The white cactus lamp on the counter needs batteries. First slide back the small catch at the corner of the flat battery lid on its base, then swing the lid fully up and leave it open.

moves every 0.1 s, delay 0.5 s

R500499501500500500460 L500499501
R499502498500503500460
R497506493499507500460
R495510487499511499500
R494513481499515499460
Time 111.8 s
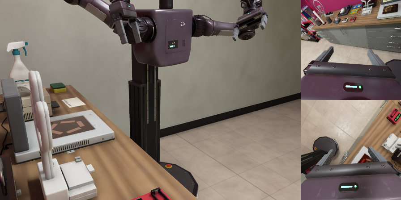C518 R488525476526595482466492406110e422479545 L603522523464550422432543559110e642527638

R493516479498518499460
R493516478498519499460 L499500501
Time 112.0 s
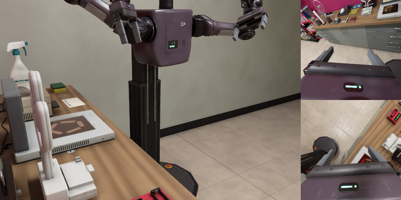C518 R488525476526595482466492406110e422479545 L603522523464551422432543559110e642527638

R493515479498519499460
R492516479498519499460
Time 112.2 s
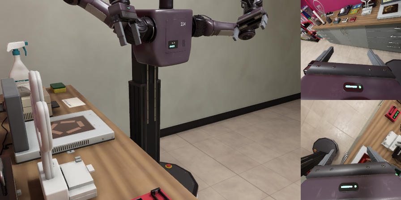C518 R487527473525595479460491409095e422479544 L603522523464551422432543559110e642527638

R493516479498518499467
R493515479499518499500e508492490
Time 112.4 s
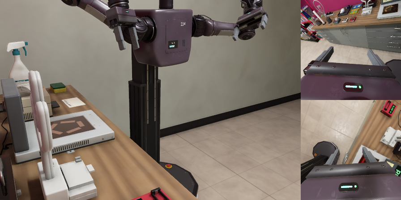C518 R486530470524594477451491413073e422480542 L603522523464551422432543559110e642527638

R493515479498518499500e510488491
R492515479498519499500
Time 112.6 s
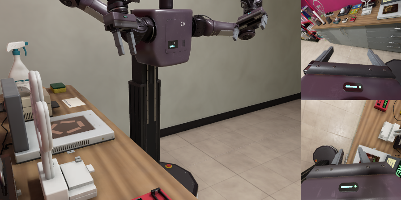C518 R484534464520594472436491423040e421482540 L603522523464551422432543559110e642527638

R492515480498519499500
R493516480498518499500
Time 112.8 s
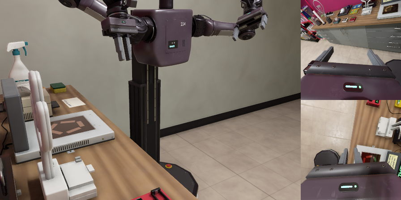C518 R482538459516593468426490434011e422482537 L603522523464551422432543559110e642527638

R493516479498518499500
R492516479498518499500 L500499502
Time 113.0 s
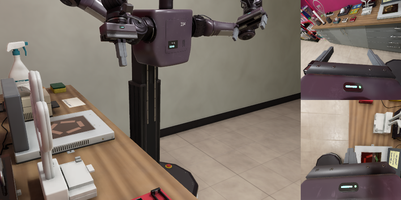C518 R481542454512593465417490445000e423481535 L603522523464551422432543559110e642527638

R492515480498518499500
R493515480499518499500
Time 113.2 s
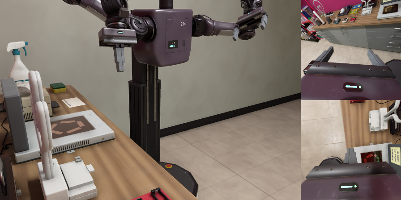C518 R479545449508592463410491457000e425480532 L603522523464551422432543559110e642527638

R493515480499519499500
R492516480498519500500e518497478
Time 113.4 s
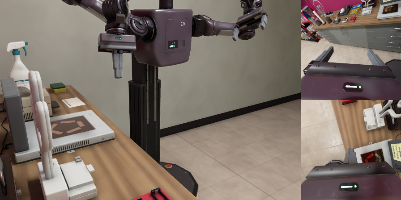C518 R478549444503592461405491470000e426480528 L603522523464551422432543559110e642527638

R492516480498518500500e520494480
R493514481498518499500e518501478
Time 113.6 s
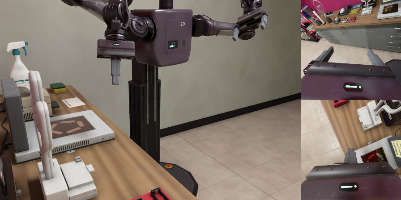C518 R476553439498592460402491484000e427481523 L603522523464551422432543559110e642527638

R494515481498518498500
R492515481498518499500
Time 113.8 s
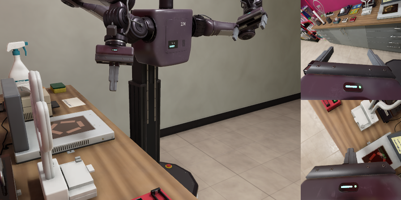C518 R474557434493591460400492498000e429482518 L603522523464551422432543559110e642527639

R492516481498518499500
R493515481498518499500
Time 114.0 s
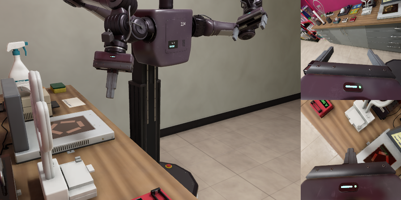C518 R472561429487591460401492513000e433482513 L603522523464551422432543559110e642527639

R493515481499519499500
R493515481498518499500
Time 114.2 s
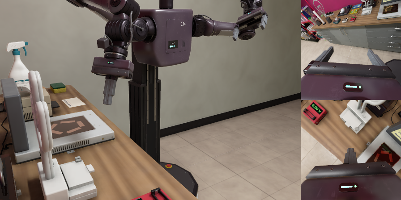C518 R471564424483591461404493527000e437482509 L603522523464551422432543559110e642527639

R493516481498518499500
R493515481498518499500
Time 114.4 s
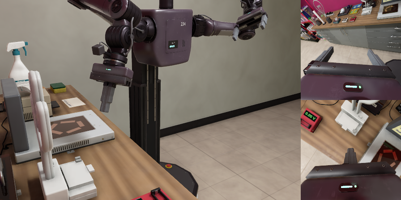C518 R469568420478590463409494540000e440484504 L603522523464551422432543559110e642527639

R493515482499518499500
R493515482499518499500
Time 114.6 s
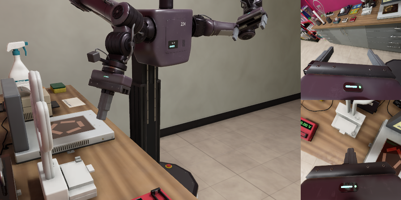C518 R467572415474590466415496553000e444486499 L603522523464551422432543559110e642527639

R495513484498516499500
R496510488498512500500
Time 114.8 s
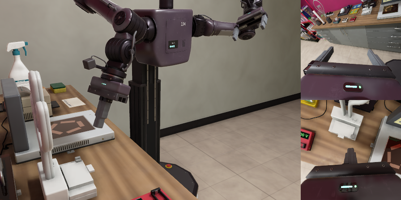C518 R466574412471590468421497562000e450487494 L603522523464551422432543559110e642527639

R497505494499507500500
R499501499500503500500
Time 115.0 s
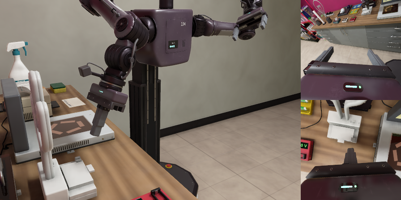C518 R464579406466590472433498575000e456489490 L603522523464551422432543559110e642527639

hold
hold
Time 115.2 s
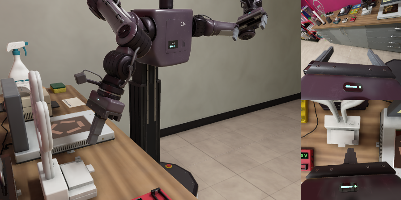C518 R463583402464590477444499583000e464493485 L603522523464551422432543559110e642527639

hold
R499499502
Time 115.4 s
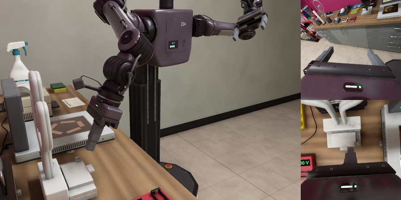C518 R462584399462590478450500587000e469496483 L603522523464551422432543559110e642527639

hold
R499498504
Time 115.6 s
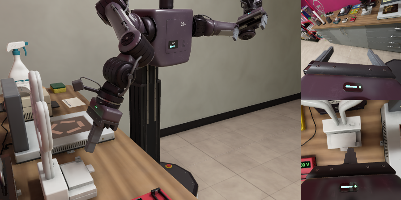C518 R462585398461590480453500588000e471497482 L603522523464551422432543559110e642527639

R499497504
hold
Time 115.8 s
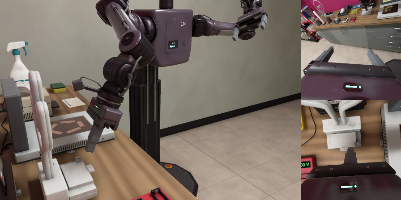C518 R462585399461590479453500588000e471497482 L603522523464551422432543559110e642527639

hold
hold
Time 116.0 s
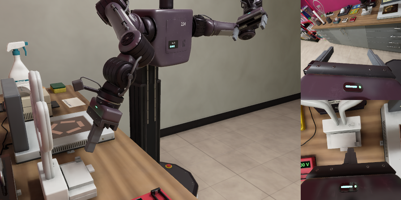C518 R462585399461590479452500588000e471497482 L603522523464551422432543559110e642527639

R498502501
R496506499
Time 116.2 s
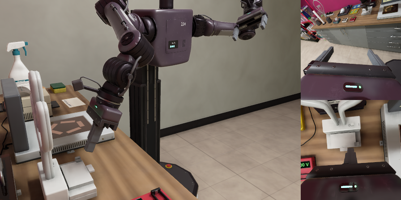C518 R462585399461590479452500588000e471497482 L603522523464551422432543559110e642527639

R493511497
R493513496
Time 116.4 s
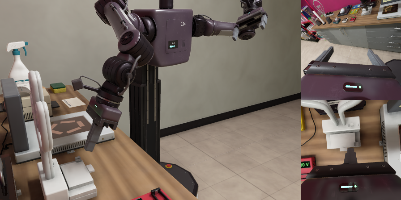C518 R462585399461590479452500588000e470497482 L603522523464551422432543559110e642527639

R495513498
R498510500
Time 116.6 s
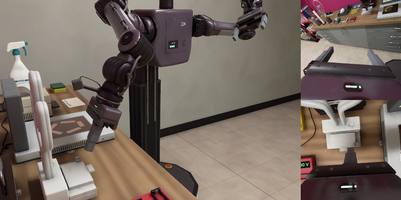C518 R462585399461590479452500588000e470497482 L603522523464551422432543559110e642527639

R499507502
R500504502499500500519
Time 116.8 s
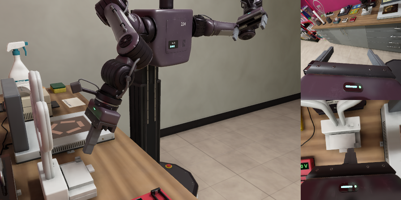C518 R460587398461590480453500588000e471498482 L603522523464551422432543559110e642527639

R500502502
hold
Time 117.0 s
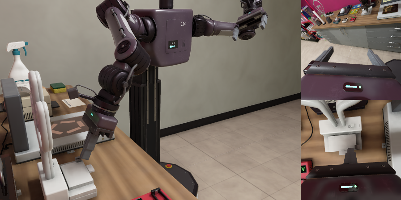C518 R459590397461590480453500588000e471500481 L603522523464551422432543559110e642527639

hold
hold
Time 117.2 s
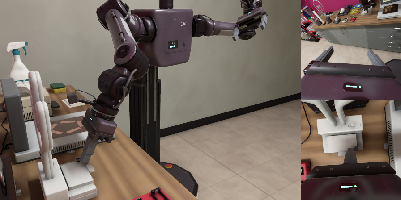C518 R458593397461590480452500588000e472502480 L603522523464551422432543559110e642527639

hold
hold
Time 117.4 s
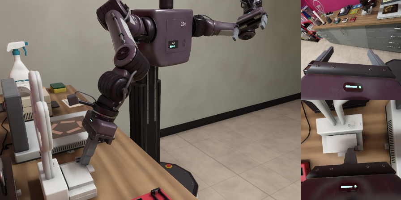C518 R458593397461590479453500588000e472502480 L603522523464551422432543559110e642527639

hold
hold
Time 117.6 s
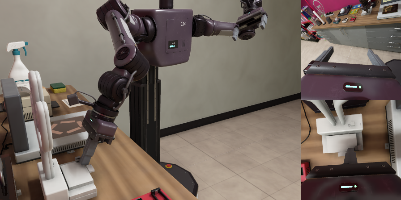C518 R458594397461590479452500588000e472502480 L603522523464551422432543559110e642527639

hold
R500500501500500499495
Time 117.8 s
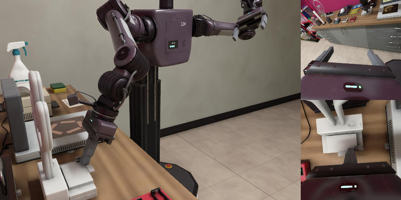C518 R458594397461590479453500588000e472502480 L603522523464551422432543559110e642527639

hold
hold
